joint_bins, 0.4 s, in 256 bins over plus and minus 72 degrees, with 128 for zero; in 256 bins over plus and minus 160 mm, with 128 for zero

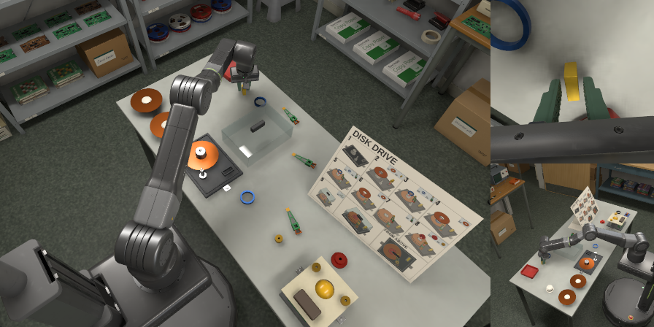R joints -36 76 24 5 69 155, 729 431 28, 11 18 -98, -87 50 0, 26. Torso joints 492. Base. Camera 81 -389 1100, 33 41 -85, 79 -62 1

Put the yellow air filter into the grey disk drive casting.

128 127 128 128 129 128 0 128 128 128 128
